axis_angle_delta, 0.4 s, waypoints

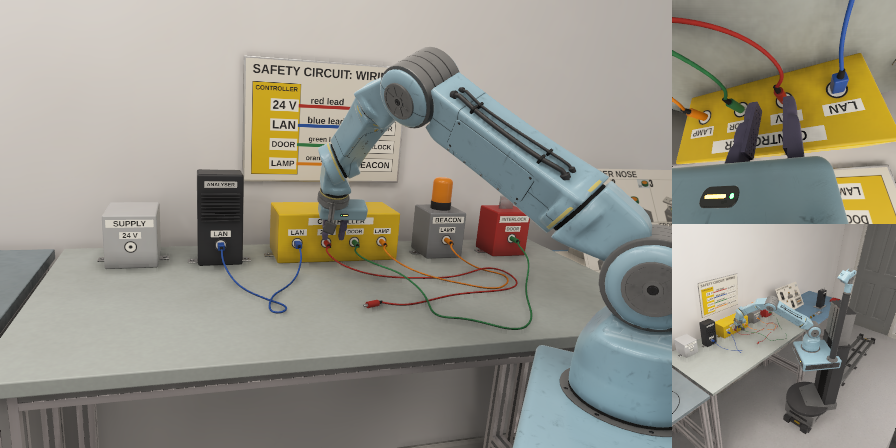R 664 -299 902, 23 -29 -93, 80 60 1, 26. Base. Camera 162 744 1230, 41 -88 -25, -90 -43 6

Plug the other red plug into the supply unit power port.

position: -5.7 3.9 1.6; rotation: 0.63 0.33 -0.70 28.2
base: 0.0 0.0 0.0
